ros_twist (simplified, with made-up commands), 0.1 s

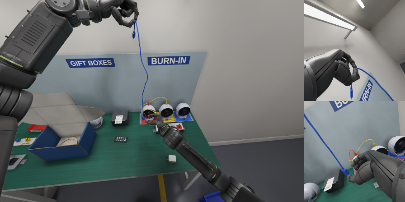R 540 -18 998, 44 81 -38, 88 -48 1, 25, tips 13 21 104, 20 58 105, 5 58 105, -9 34 55, -18 33 50. L 593 11 1456, 23 -76 -61, -27 55 -79, 0, tips 15 -33 91, 17 -44 92, 5 -38 55, -8 -35 48, -18 -35 44. Base. Camera 139 -7 1461, 78 -6 -63, -8 -100 0

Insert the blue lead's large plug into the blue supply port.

right_twist: {linear: {x: 0.035, y: 0.059, z: 0.003}, angular: {x: 0.00, y: 0.00, z: 0.00}}
right_gripper: {position: 0.019}
right_thumb: {thumb_x: 0.006, thumb_y: 0.061, thumb_z: -0.015}
right_index: {index_x: 0.000, index_y: -0.027, index_z: 0.000}
right_middle: {middle_x: 0.000, middle_y: -0.030, middle_z: -0.010}
right_ring: {ring_x: 0.000, ring_y: 0.000, ring_z: 0.000}
right_little: {little_x: -0.002, little_y: 0.001, little_z: -0.011}
left_twist: {linear: {x: 0.003, y: 0.005, z: -0.001}, angular: {x: 0.00, y: 0.00, z: 0.00}}
left_gripper: {position: 0.000}
left_thumb: {thumb_x: 0.000, thumb_y: 0.000, thumb_z: 0.000}
left_index: {index_x: 0.000, index_y: 0.000, index_z: 0.000}
left_middle: {middle_x: 0.000, middle_y: 0.000, middle_z: 0.000}
left_ring: {ring_x: 0.000, ring_y: 0.000, ring_z: 0.000}
left_little: {little_x: 0.000, little_y: 0.000, little_z: 0.000}
cmd_vel: {linear: {x: 0.000, y: 0.000}, angular: {z: 0.00}}
